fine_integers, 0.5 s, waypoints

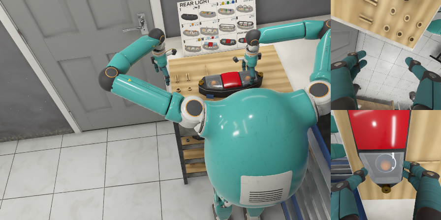R 393 -76 969, 0 0 -100, 100 4 0, 72, tips 0 -48 145, 12 41 146, -12 41 146. L 391 341 1043, -2 1 -100, -94 -34 1, 88, tips 0 53 146, 12 -52 147, -12 -52 147. Base. Camera -637 251 2099, 61 7 -79, -5 -99 -12
39329,-7604,96901,21737,22671,42,7170,0,-4760,14512,1152,4149,14649,-1152,4090,14632,39058,34057,104254,25653,-18075,-259,8791,0,5325,14555,1152,-5178,14690,-1152,-5175,14674,0,0,0

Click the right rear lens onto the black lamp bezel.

39276,-7530,96823,21768,22691,-3,9196,0,-5632,14497,1151,5273,14648,-1152,5316,14631,39065,34083,104224,25650,-18072,-261,8848,0,5302,14558,1151,-5163,14712,-1151,-5212,14672,-1,9,3
